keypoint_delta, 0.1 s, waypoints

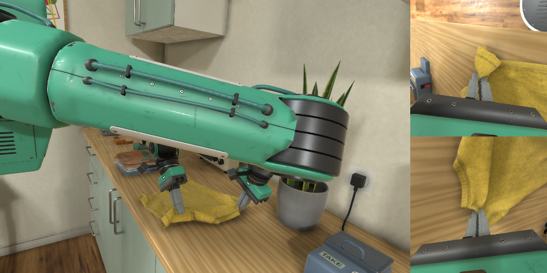R 150 400 707, -20 93 31, -51 -37 78, 2. L -44 399 651, 35 77 -54, -42 64 64, 4. Camera 436, 2 25 97, 100 -8 0

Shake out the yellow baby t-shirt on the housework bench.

R500503499498499505503502498 L498505503501497497497503502
